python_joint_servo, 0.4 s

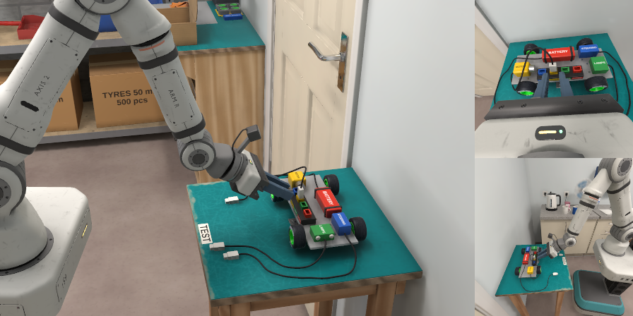R joints -21 30 133 9 -39 -2, 594 176 80, 81 20 -56, 23 -97 -1, 21. Torso joints 430. Camera 527 -893 784, -3 86 -50, 100 3 -1
arm.servo_j([-0.358, 0.523, 2.318, 0.159, -0.679, -0.039])
arm.gripper.move(0.021)
torso.move(0.430)

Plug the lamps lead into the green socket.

arm.servo_j([-0.317, 0.413, 2.262, 0.135, -0.205, -0.039])
arm.gripper.move(0.031)
